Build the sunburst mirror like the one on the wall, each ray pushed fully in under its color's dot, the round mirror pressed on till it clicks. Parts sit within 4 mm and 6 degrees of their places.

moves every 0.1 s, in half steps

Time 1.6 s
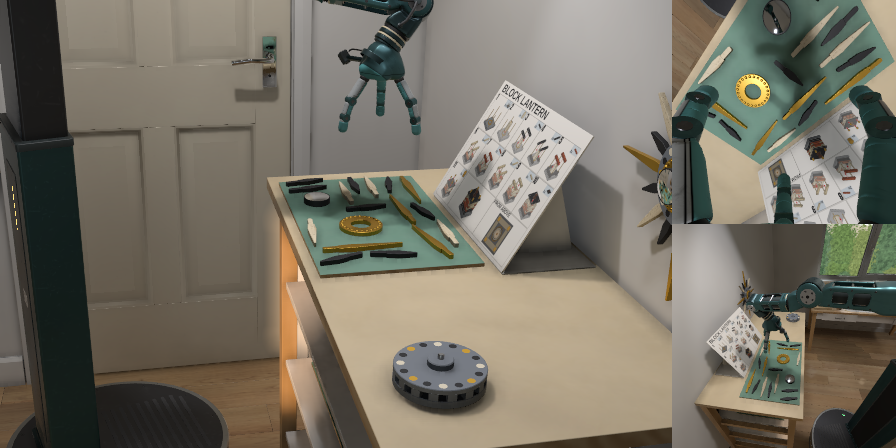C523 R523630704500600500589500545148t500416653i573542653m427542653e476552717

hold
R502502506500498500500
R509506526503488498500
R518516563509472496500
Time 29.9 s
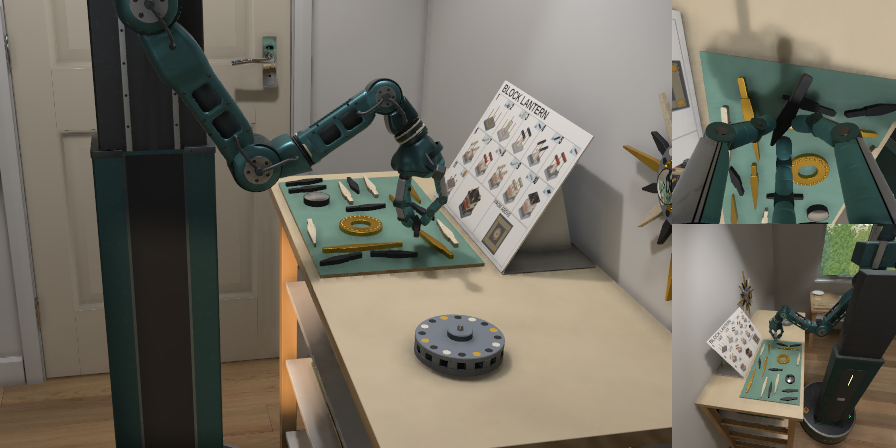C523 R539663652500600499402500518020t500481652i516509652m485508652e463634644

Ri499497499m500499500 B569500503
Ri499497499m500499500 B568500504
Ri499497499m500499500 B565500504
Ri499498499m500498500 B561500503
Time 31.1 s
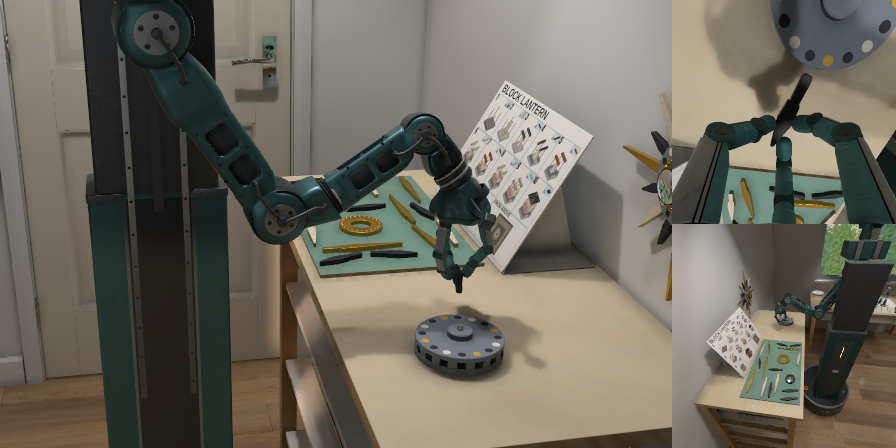C523 R551663601500600500401500516020t500481652i516509652m485508652e476634587

Ri499497499m499499500
Ri499497499m499499500
Ri499497499m500499500
Rt500503498i499498499m500498500
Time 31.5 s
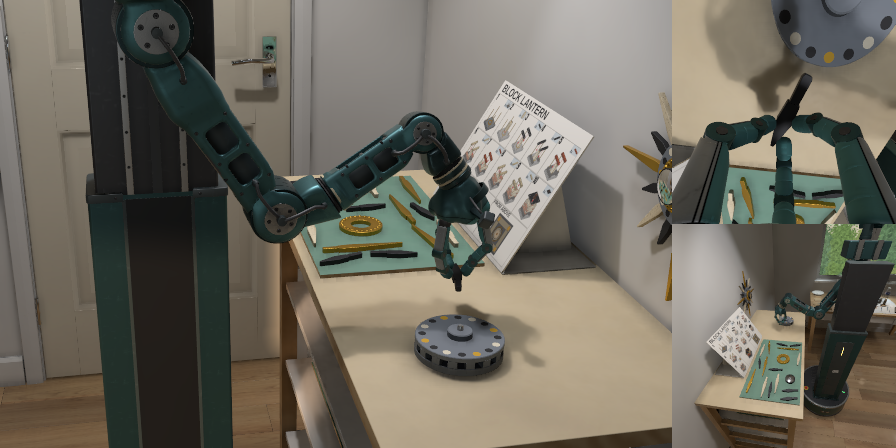C523 R551663601500600499401500516020t500481652i516509652m485509652e476634588

Ri499498499m500498500
Rt500503499i499498500m500498500
Ri498497499m500499500
Ri498497499m500499500
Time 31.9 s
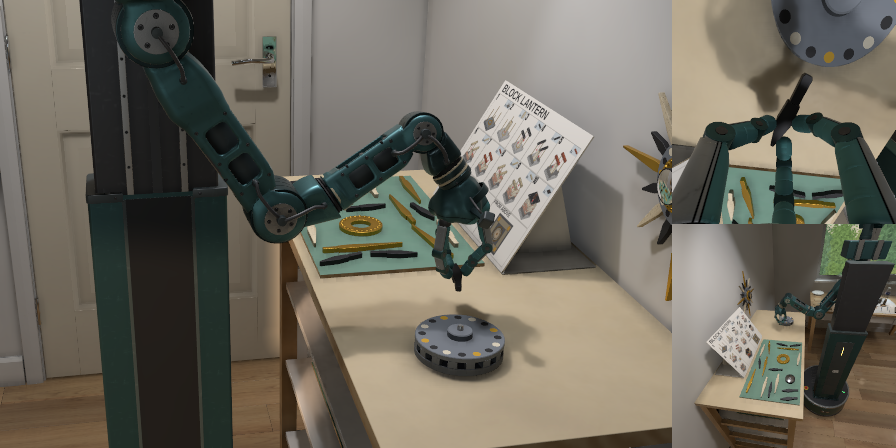C523 R551663601500600499401500516020t500481652i516509652m485509652e476634588

R500504497i498497499m500499500
R500518497502500499500i499498499m500498500
R500536497503502498500i499498500m500498500
R500552497i499498500m500498500
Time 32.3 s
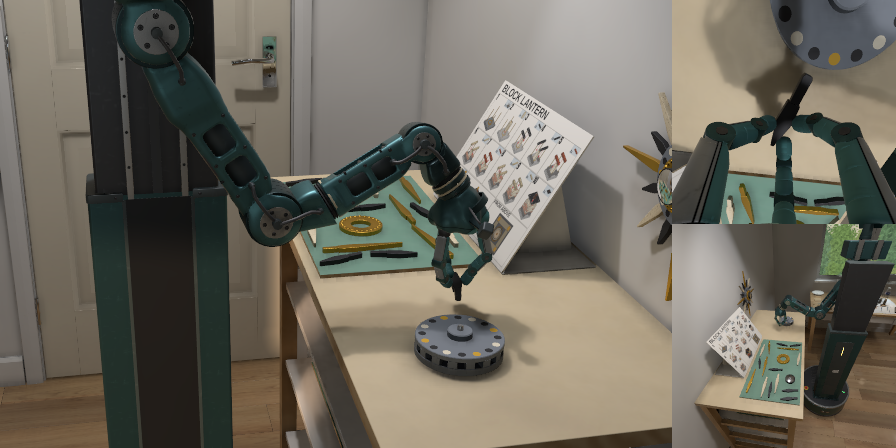C523 R551669601501600501401501517020t500481652i517510652m485509652e474635587

R499556498i499497499m500498499
R499542498i498497499m500498500
R500524497i498497499m500499500
R500510493i499497499m499499500
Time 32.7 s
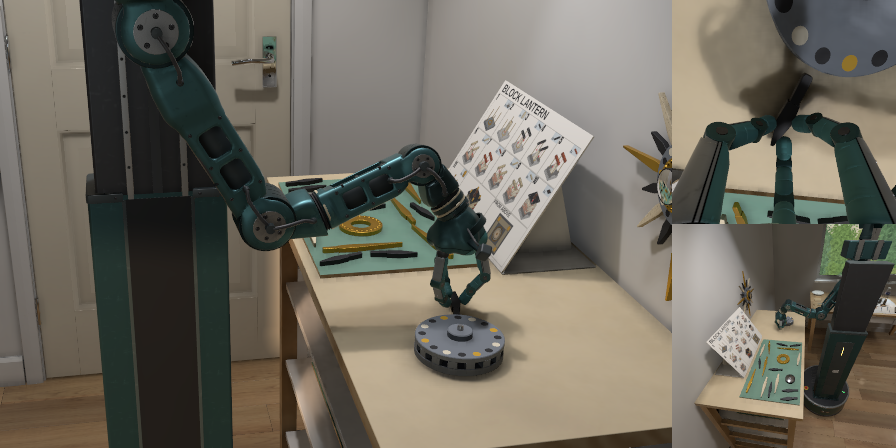C523 R551677600501600501401501517020t500481652i516509652m485509652e471636586

R499504488i499497499m500498500
R500500486i499498499m500498500
R499500481i499498499m500498500
R499500474i499497499m500498499
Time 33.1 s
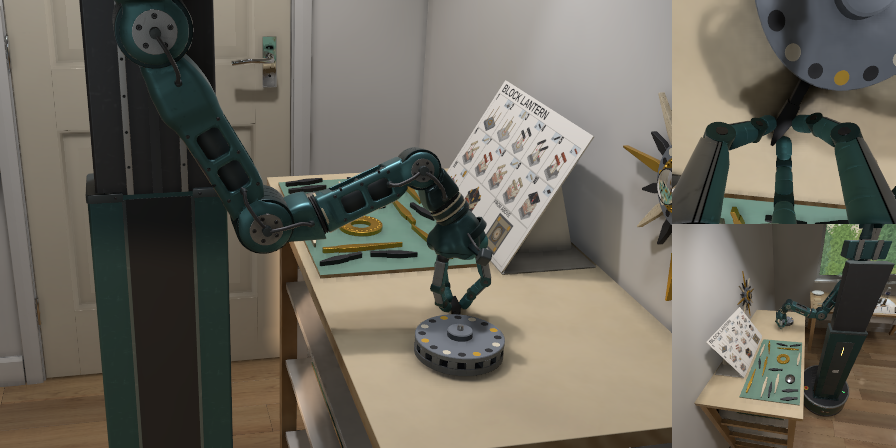C523 R551677597501600501401501517020t500481652i516510652m485508652e471637585

R498500470i498497499m500498499
R496498471i498497499m500498499
R496500478i498497499m499498500
R498500487i499498499m499498500
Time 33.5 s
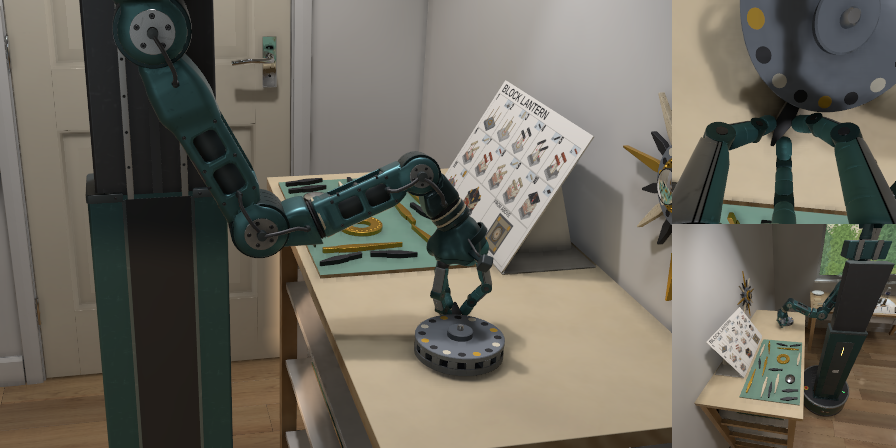C523 R550677591501600501401501517020t500481652i516509652m485509652e470637582

Ri499498499m499498500
Ri499498499m500498500
Ri499498500m500498500
Rt500502499i499499499m500499499
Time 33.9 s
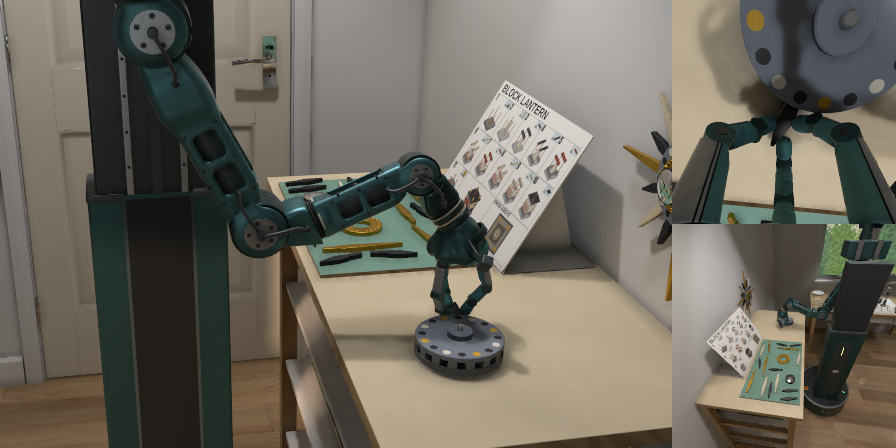C523 R550677591501600501401501517020t500481652i516509652m485509652e469637582

R502498499t500501500i500499500m500499500
R502494499t500499500i501500500m499500500
R500482500t500498500i502501500m498501500
R500470500503506500500t500500499i501500500m499500500
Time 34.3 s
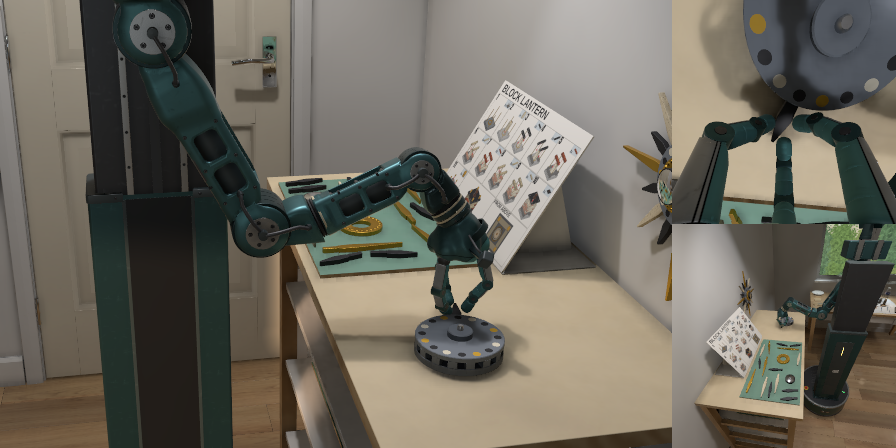C523 R550674591501600501401501517022t500480652i517510652m484509652e470637582

R499464506508518501500t500498500i502501500m497502500
R496466515515536504500t500498500m497502500
R494474533525562507500
R493482549534580510500i501501500
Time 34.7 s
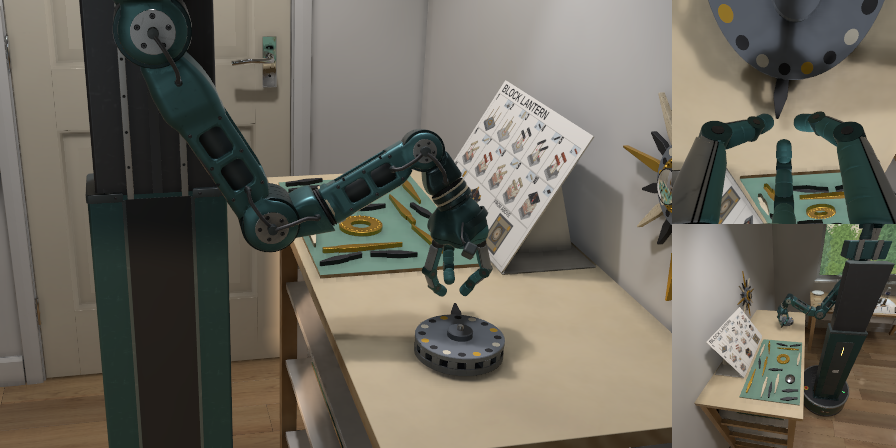C523 R549668596501599516414493550027t500478652i519511652m481511652e473635583

R491490560540588511500t500499500
R491498563541590510500
R493502566543588511500m499500500
R495504565543588511500
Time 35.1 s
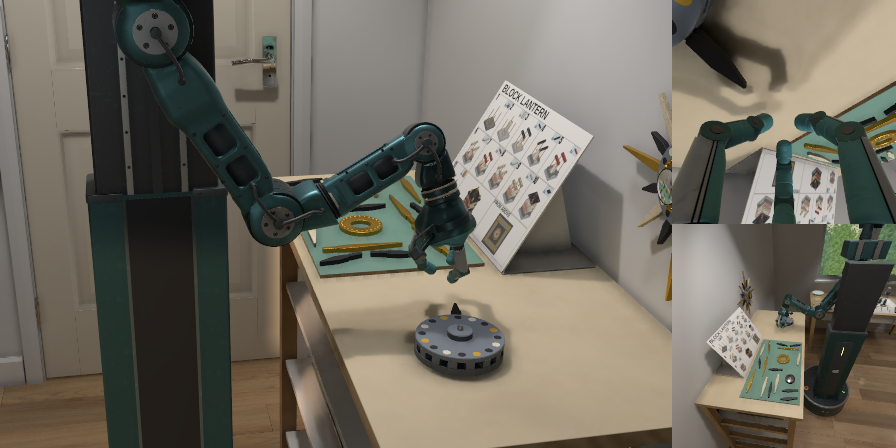C523 R548667611513590542462465586028t500477652i519511652m481511652e475634586

R498504566543584511500
R498504566544582513500
R498506563542580514500
R499506560540578518500
